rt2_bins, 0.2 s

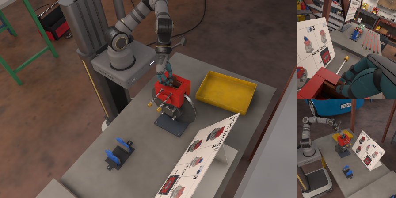R 479 -99 296, 42 2 -91, 5 -100 0, 0, tips 13 33 104, 18 45 106, 3 46 105. Base. Camera 894 -592 993, -48 42 -77, 76 64 -12

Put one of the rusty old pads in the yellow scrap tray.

0 128 128 139 128 128 128 255 128 130 127 128 126 128 129 127 128 128 128 128
